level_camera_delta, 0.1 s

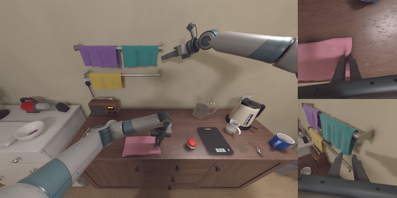R 104 149 675, -62 43 66, 73 0 68, 30. L 62 677 399, -9 100 0, 100 9 0, 11. Base. Head 0 35. Camera 802, 0 58 82, 100 0 0

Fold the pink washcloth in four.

R500500500 L500503499500500500497 B500500500 E499500
